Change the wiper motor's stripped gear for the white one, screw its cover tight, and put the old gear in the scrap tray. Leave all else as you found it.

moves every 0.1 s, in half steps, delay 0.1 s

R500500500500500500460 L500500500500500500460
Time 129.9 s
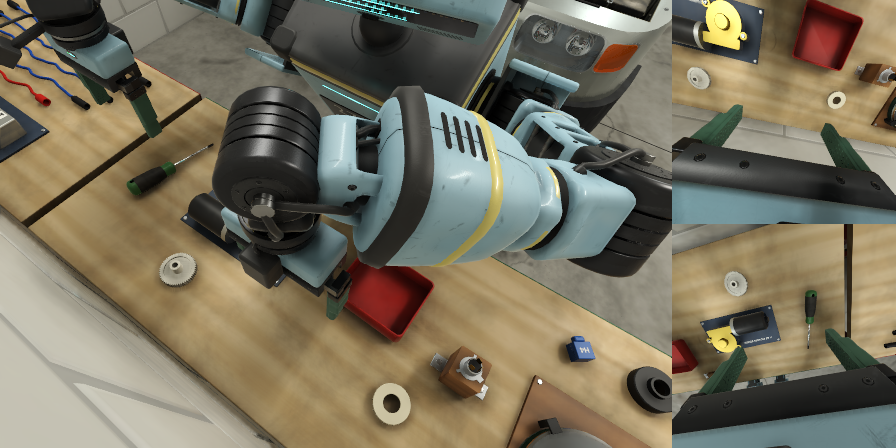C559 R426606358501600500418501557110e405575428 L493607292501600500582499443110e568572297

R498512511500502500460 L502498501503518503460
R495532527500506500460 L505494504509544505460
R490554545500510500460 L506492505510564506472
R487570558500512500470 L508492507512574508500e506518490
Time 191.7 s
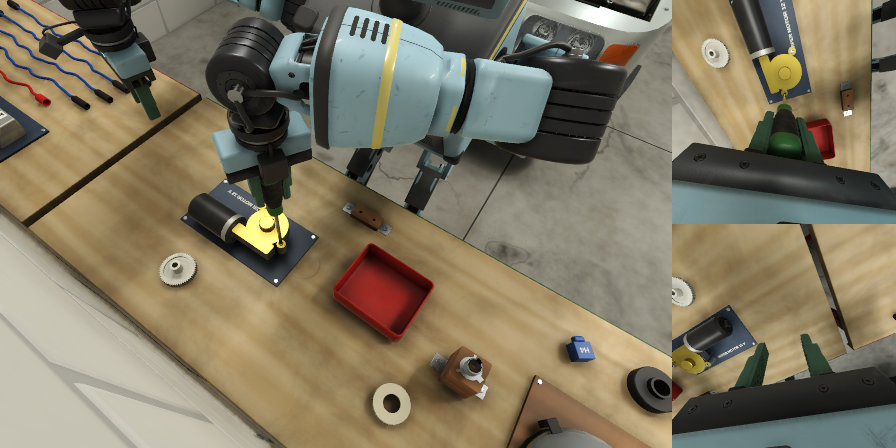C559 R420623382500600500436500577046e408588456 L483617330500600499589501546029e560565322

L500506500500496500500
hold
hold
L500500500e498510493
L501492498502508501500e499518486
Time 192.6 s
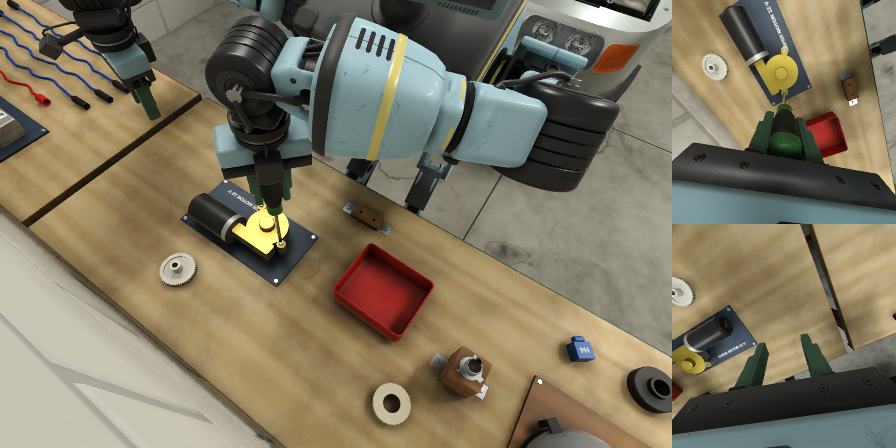C559 R420622382500600500436500577046e408588456 L483616330499600500600501505029e559573318

L500500500500612500500e494514495
L499500502500606500500e497508497
L499500502500608500500
L499500502499614502500e492518493
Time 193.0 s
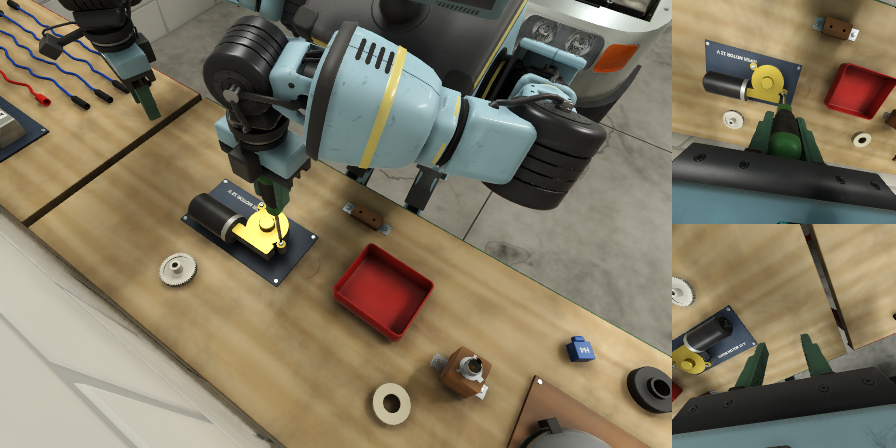C559 R420623382500600500436500577046e408588456 L483616330500600500577500436029e558575317

L500500500499618502500
L502500501498620499500e494518495
L500500500498618499500
L500500500500618500500e494520495
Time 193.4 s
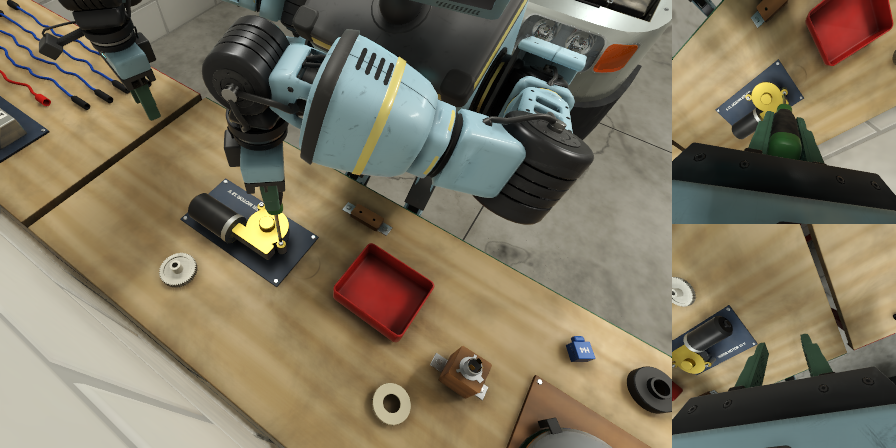C559 R420622382500600500436500577046e408588456 L483616330500600500489500401029e556580315

L500500500500620500500
L502500501499620502500e495514496
L500500503499618502500
L500500500499618502500
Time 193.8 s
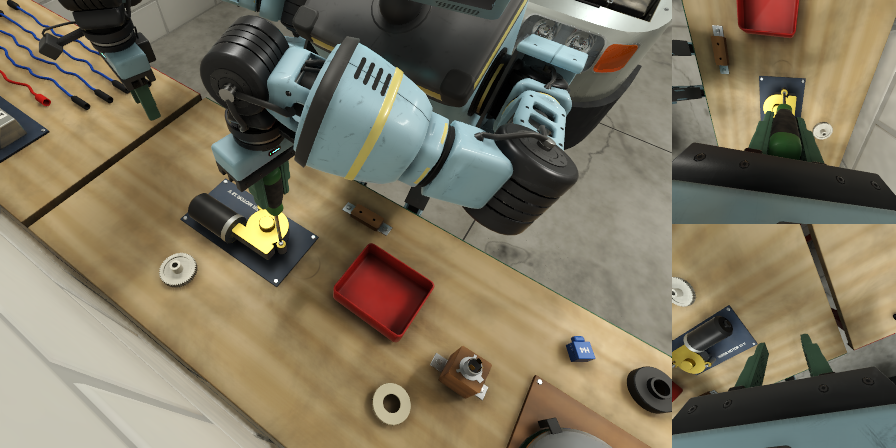C559 R420623382500600500436500577046e408588456 L483616330500600500422500437029e555583314

L500500500500620500500e493510499
L501500498498620499500
L501500498497618500500
L500500500499618502500e497512497
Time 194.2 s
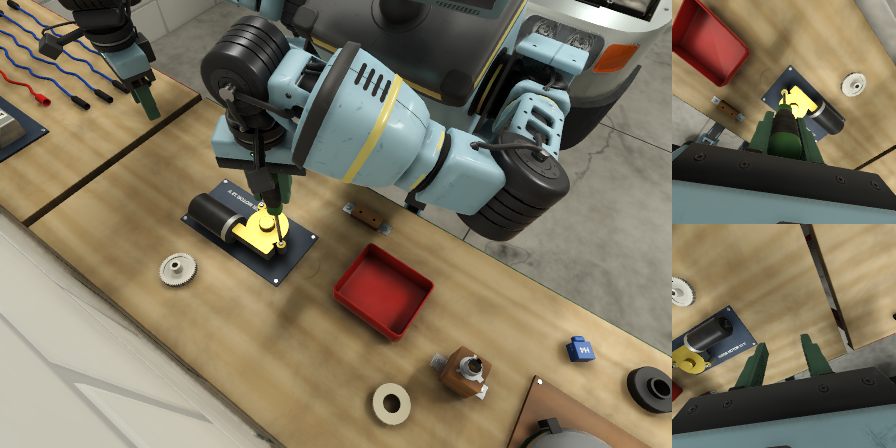C559 R420623382500600500436500577046e408588456 L483616330501600500402501521029e554586314

L500500500500606500500e502492501
L500498500500590500500e507488501
L500504500500558500500
L500514500
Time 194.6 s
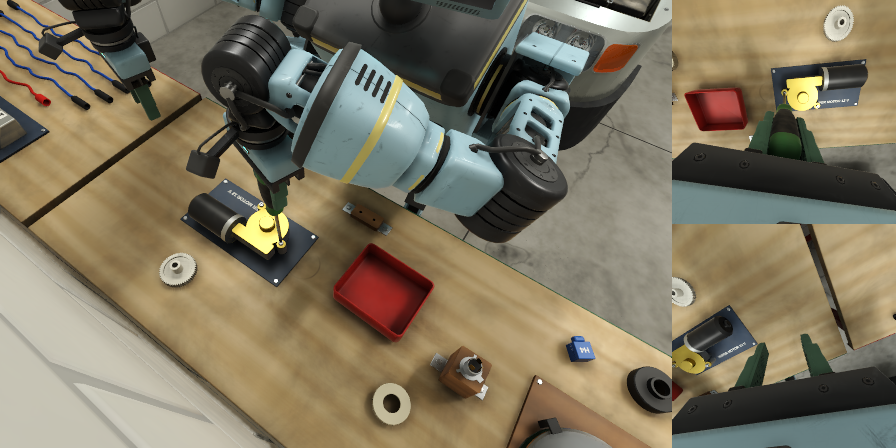C559 R420622382500600500436500577046e408588456 L483616330500600499446501584029e554587313

L500512500500468500500
L500508500500416500500e506494500
L500508500500388500500e507488501
L500508500501380498500e506486502
